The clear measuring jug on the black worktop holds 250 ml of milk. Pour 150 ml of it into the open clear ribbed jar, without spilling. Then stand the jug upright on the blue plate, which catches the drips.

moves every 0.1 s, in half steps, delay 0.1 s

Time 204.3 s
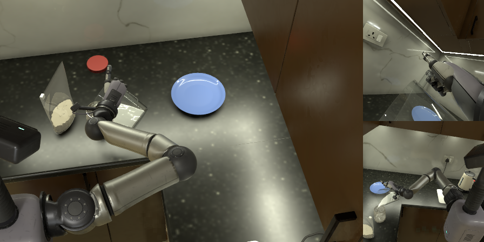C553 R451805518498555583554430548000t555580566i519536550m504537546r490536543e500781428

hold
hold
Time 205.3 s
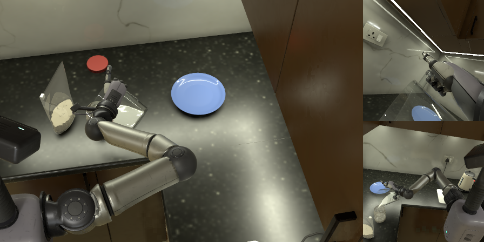C553 R451806517498555583554430548000t555580566i519536550m504537546r490536543e500782428

R496496498498500496500
R494496501
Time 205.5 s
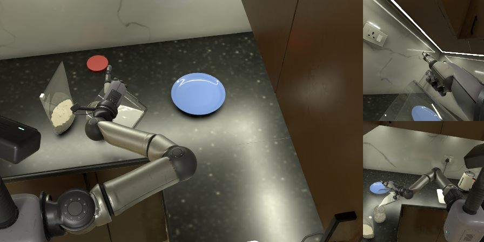C553 R451806517498555583554430548000t555580566i519536550m504537546r490536543e500782428

R492496501497500494500
R492496503497500494500
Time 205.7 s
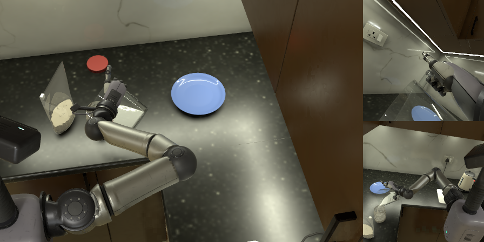C553 R451805518499556583553430548000t555580566i519536550m504537546r490536543e500781428

R494496501
hold
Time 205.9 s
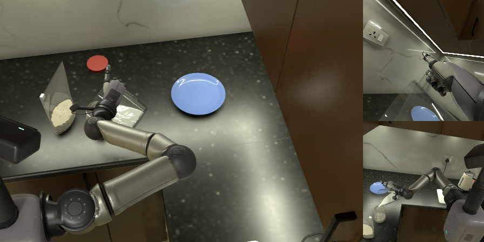C553 R451805518499556583552430548000t555580566i519536550m504537546r490536543e500781429

hold
hold
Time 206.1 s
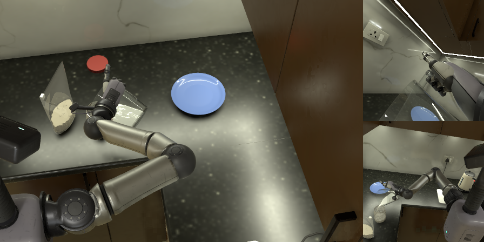C553 R451805518500557582551429549000t555580566i519536550m504537546r490536543e500781429

hold
hold
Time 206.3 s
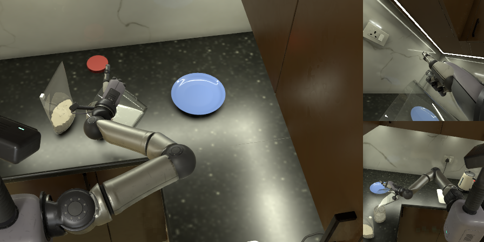C553 R451805518500557582551429549000t555580566i519536550m504537546r490536543e500781429

hold
hold
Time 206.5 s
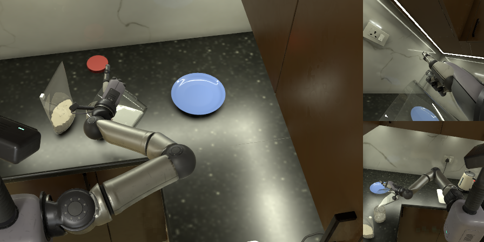C553 R451805518500557582551429549000t555580566i519536550m504537546r490536543e500781429

hold
hold
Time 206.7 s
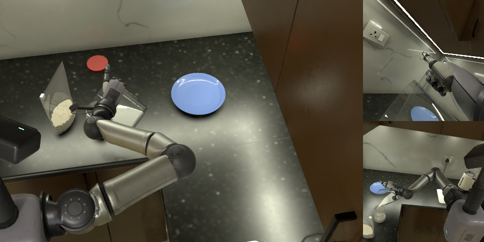C553 R451805518500557582551429549000t555580566i519536550m504537546r490536543e500781429

hold
hold
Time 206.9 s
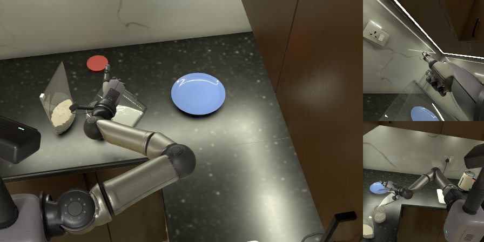C553 R451805518500557582551429549000t555580566i519536550m504537546r490536543e500781429

R503498496500500504500
R507502493503500508500
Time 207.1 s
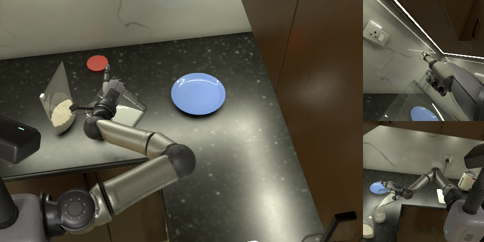C553 R451805518500557582551429549000t555580566i519536550m504537546r490536543e500781429

R517508488508500517500
R524512485511500523500
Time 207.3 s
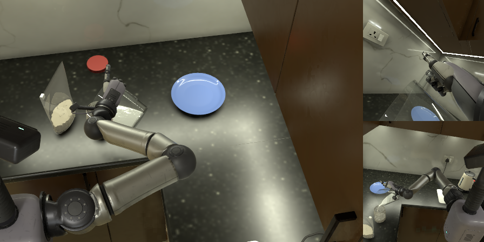C553 R451805518499556583553430548000t555580566i519536550m504537546r490536543e500781429

R532518482514500533500
R536520480516500536500
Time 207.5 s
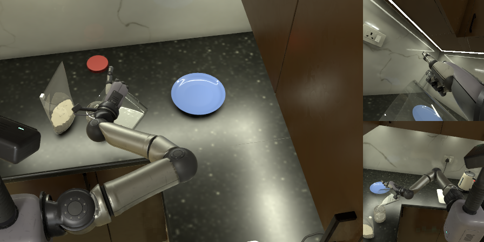C553 R452806517497554584555431547000t555580566i519536550m504537546r490536543e501782427

R536524480519500540500
R536526480519500540500
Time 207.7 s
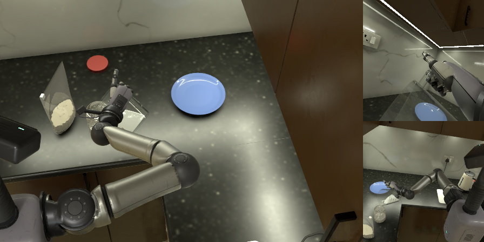C553 R455808516491549587563435543000t555580566i519536550m504537546r490536543e503784423

R532526482517500538500r500501498
R528522484516500534500
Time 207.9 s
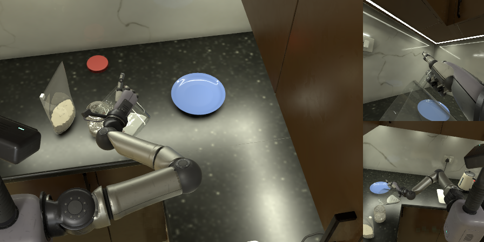C553 R458810514486543589570440540000t555580566i519536550m504537546r490536543e504785421

R521516487514500529500
R513512492511500521500
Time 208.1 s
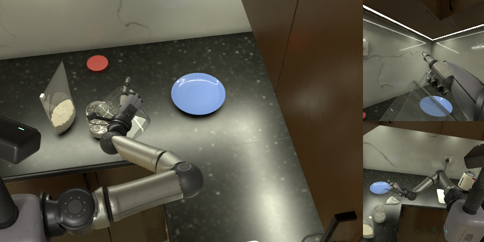C553 R460811513482538591574445538000t555580566i519536550m504537546r490536543e505787418

R507508495506500513500
hold
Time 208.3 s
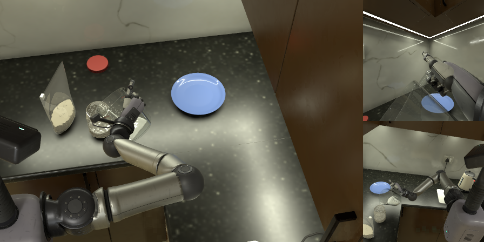C553 R462813512479532592579450535000t556580566i519536550m504537546r490536543e505787417

hold
hold
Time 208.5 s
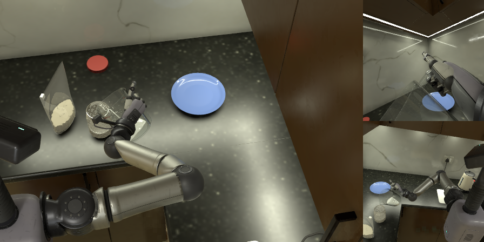C553 R463813512478531593580451535000t556580566i519536550m504537546r490536543e505787417

hold
hold
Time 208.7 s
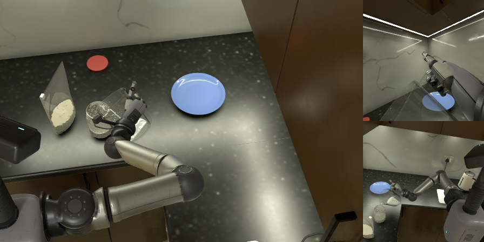C553 R463814512478531593580452535000t556580566i519536550m504537546r490536543e505787417

hold
hold
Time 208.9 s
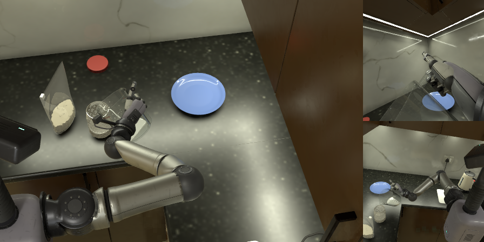C553 R463814512478531593581452535000t556580566i519536550m504537546r490536543e505787417

R504498500500502504500
R512500501503502508500
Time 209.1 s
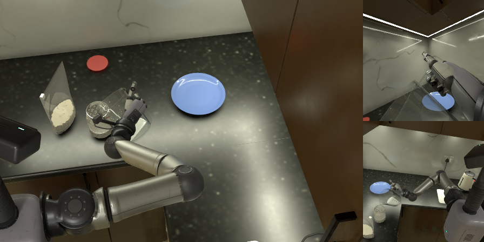C553 R463814512478531593581452535000t556580566i519536550m504537546r490536543e505787417

R524502501508504513500
R532506502510504517500
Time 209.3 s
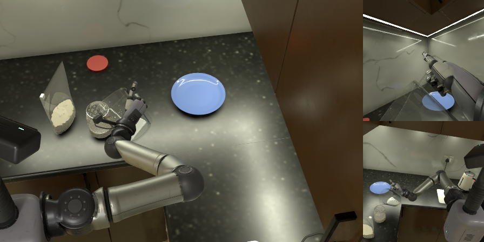C553 R464814512478530593581453534000t556580566i519536550m504537546r490536543e505787417

R543508503515506522500
R551510506517508526500
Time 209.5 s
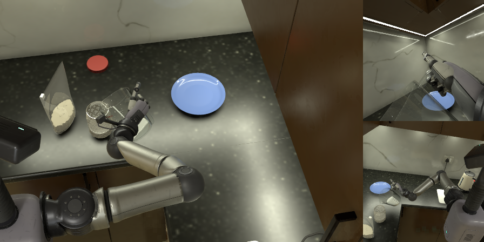C553 R466814513478526594584456532000t556580566i519536550m504537546r490536543e505788416

R560512509522510530500
R568514512524512533500
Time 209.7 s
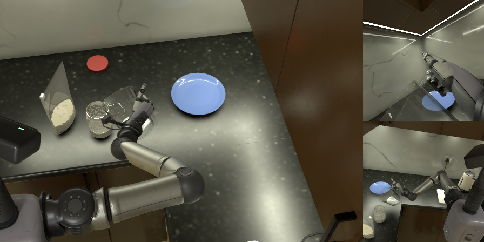C553 R470815513478521595587460529000t556580566i519536550m504537546r490536543e506788416

R572512515526514535500
R579512521526516535500
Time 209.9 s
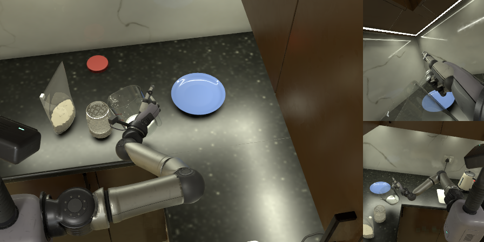C553 R475816514480513597591466524000t556580566i519536550m504537546r490536543e505788416

R586508526526520533500
R592502531526522531500
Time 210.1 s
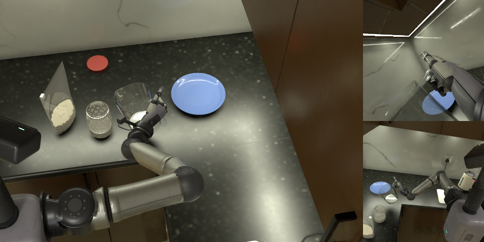C553 R481817516483504598595473518000t556580566i519536550m504537546r490536543e505788417

R601490538523526527500
R610480545521528524500
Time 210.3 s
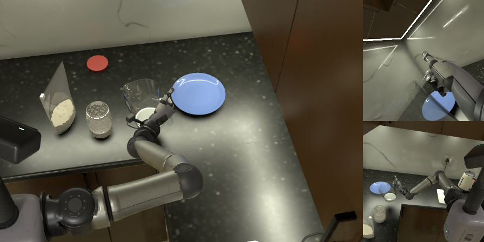C553 R489817518488495599597481511000t556580566i519536550m504537546r490536543e504788420

R615472549519530520500
R615468553516532516500
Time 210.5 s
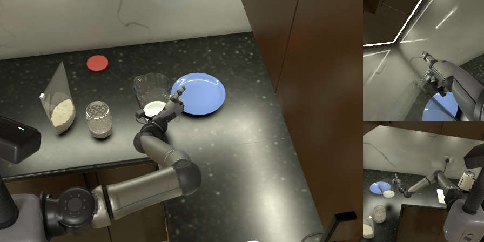C553 R498816522496489599599487503000t556580566i519536550m504537546r490536543e503787422

R614468559516532514500
R611470565514530512500
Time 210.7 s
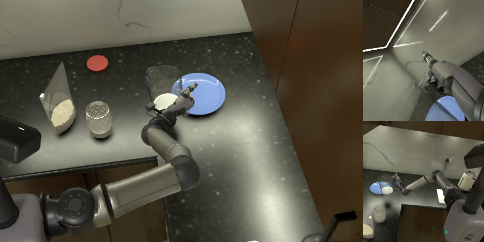C553 R507814526504484599599491494000t556580566i519536550m504537546r490536543e502787425

R599476571511524511500e456510570
R586482574509518509500
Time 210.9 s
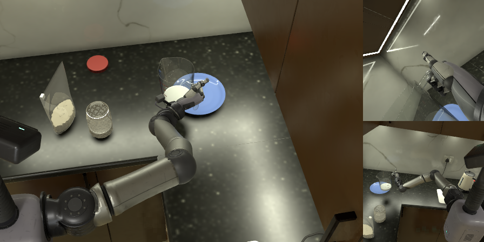C553 R514812529511481598599494488000t556580566i519536550m504537546r490536543e499786430

R567488572505512505500
R550494566502508504500
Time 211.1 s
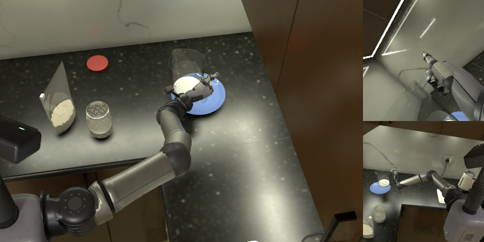C553 R524810537519477596598498480000t556580566i519536550m504537546r490536543e496787436

R535496554
R521498542
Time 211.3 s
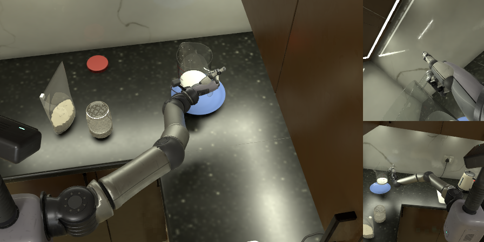C553 R530810542521476595597499478000t556580566i519536550m504537546r490536543e491789441

R511496525500502502500
hold
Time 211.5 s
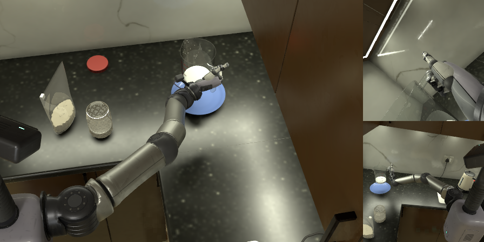C553 R532810545522476595597499477000t556580566i519536550m504537546r490536543e487791445

R500496502
hold
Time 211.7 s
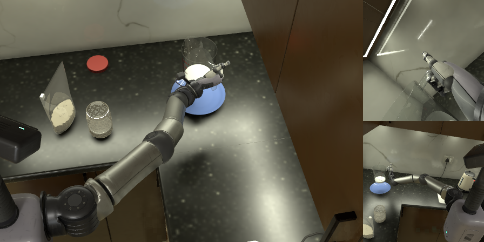C553 R533810548522476595597499477000t556580566i519536550m504537546r490536543e485792447

hold
R498496496500500502500
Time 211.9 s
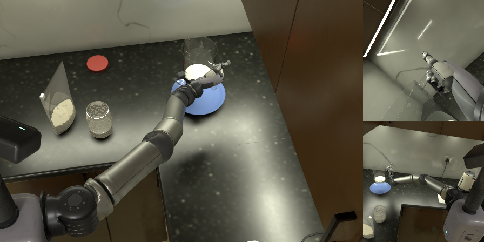C553 R533810548523476594597499477000t556580566i519536550m504537546r490536543e485792447

hold
hold
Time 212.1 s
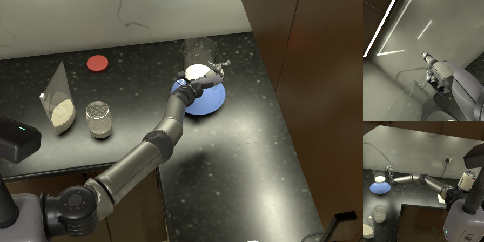C553 R533810548523476594597499476000t556580566i519536550m504537546r490536543e485792447

hold
hold
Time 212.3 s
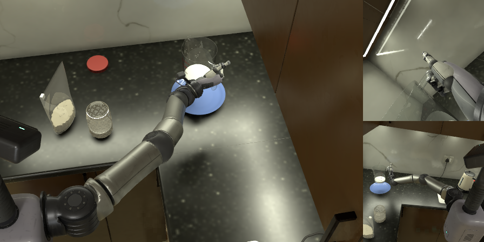C553 R533810548523477595597500477000t556580566i519536550m504537546r490536543e485792447

hold
R498494496
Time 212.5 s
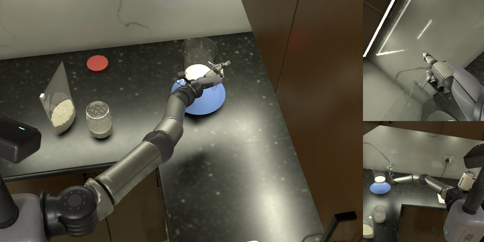C553 R533810548523477595597500477000t556580566i519536550m504537546r490536543e485792447

hold
hold
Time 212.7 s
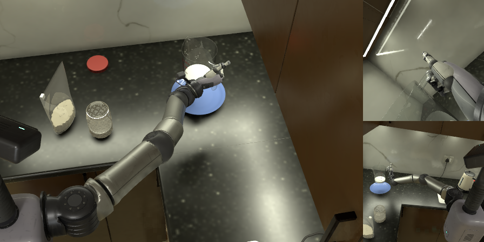C553 R533810548523477595597500477000t556580566i519536550m504537546r490536543e485792447

hold
hold
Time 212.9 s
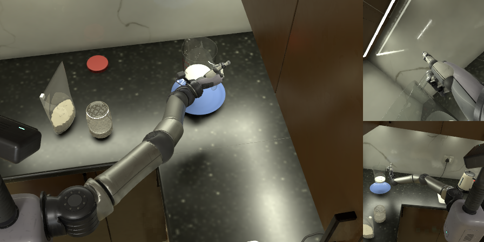C553 R533810548523477595597500476000t556580566i519536550m504537546r490536543e485792447

R498504496
R498522496e498526502
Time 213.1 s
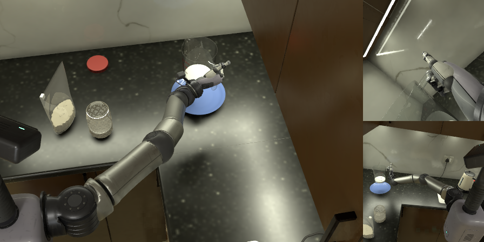C553 R533810548523477595597500476000t556580566i519536550m504537546r490536543e485792447

R498542496e497544504
R498552498e496558502
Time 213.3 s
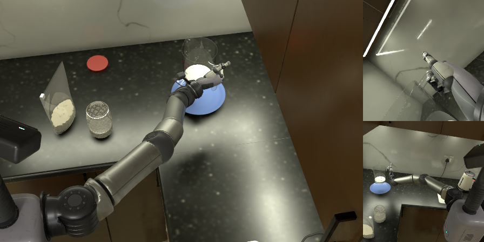C553 R533811548523477595597500477000t556580566i519536550m504537546r490536543e485793447

R498550498e497554504
R498544498e498550502
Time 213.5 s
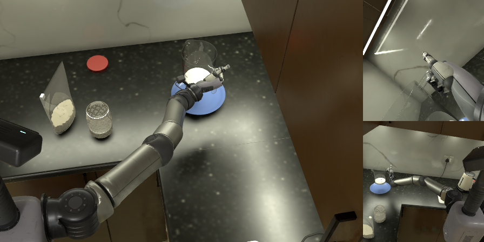C553 R533815548523477594597500476000t556580566i519536550m504537546r490536543e485797447

R498540496e500546502
R498534496e502542500
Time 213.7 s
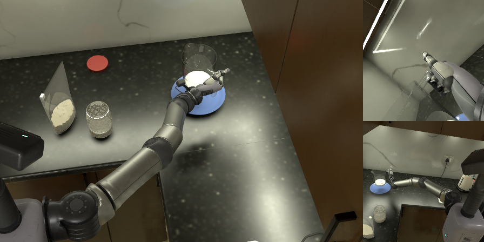C553 R533820548523477595597500476000t556580566i519536550m504537546r490536543e485801447

R498522498e506534497
R498510498
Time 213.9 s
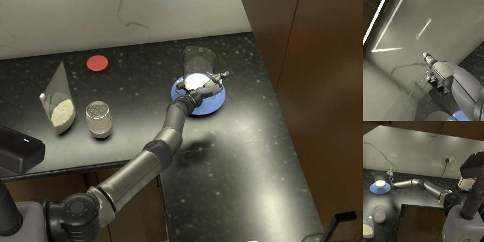C553 R533823548523477595597500476000t556580566i519536550m504537546r490536543e485804447

hold
hold
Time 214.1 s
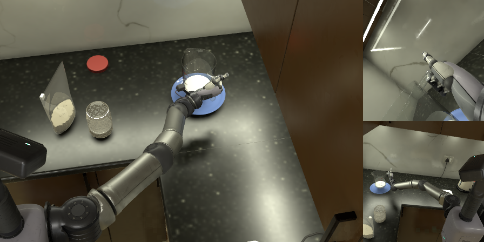C553 R533825548523477595597500477000t556580566i519536550m504537546r490536543e485807447

hold
hold
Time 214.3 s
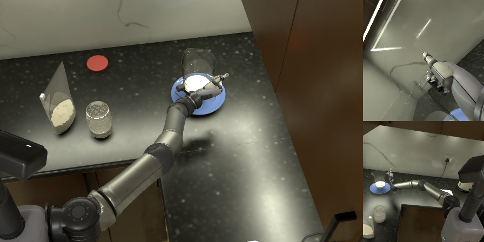C553 R533825548523477595597500476000t556580566i519536550m504537546r490536543e485807447

R500504496502500502500
R500514496
